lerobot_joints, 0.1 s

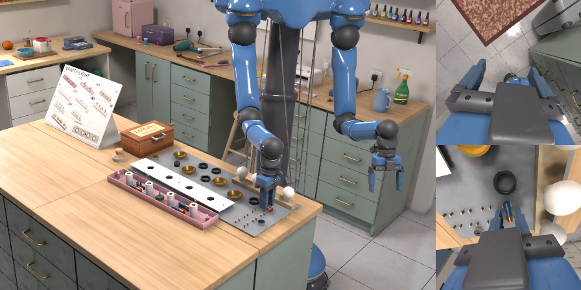R joints -7 32 70 0 -102 142, 615 -153 32, 0 0 -100, -70 71 0, 28. L joints 11 12 103 0 -101 -11, 546 304 59, 25 5 -97, 1 -100 -5, 94. Torso joints 732. Base. Camera 2180 -465 999, -90 7 -43, 6 100 4
{"right_j1.pos": -6.7, "right_j2.pos": 31.5, "right_j3.pos": 70.3, "right_j4.pos": 0.0, "right_j5.pos": -102.1, "right_j6.pos": 142.3, "right_grip.pos": 29, "left_j1.pos": 10.6, "left_j2.pos": 12.5, "left_j3.pos": 103.3, "left_j4.pos": -0.1, "left_j5.pos": -100.7, "left_j6.pos": -10.7, "left_grip.pos": 100, "t1.pos": 732.3, "forward.pos": 0.0, "left.pos": 0.0, "turn_left.pos": 0.0}

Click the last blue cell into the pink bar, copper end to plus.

{"right_j1.pos": -6.7, "right_j2.pos": 31.5, "right_j3.pos": 69.2, "right_j4.pos": 0.0, "right_j5.pos": -100.9, "right_j6.pos": 142.8, "right_grip.pos": 0, "left_j1.pos": 10.7, "left_j2.pos": 12.4, "left_j3.pos": 103.3, "left_j4.pos": -0.1, "left_j5.pos": -100.7, "left_j6.pos": -10.7, "left_grip.pos": 100, "t1.pos": 732.4, "forward.pos": 0.0, "left.pos": 0.0, "turn_left.pos": 0.0}
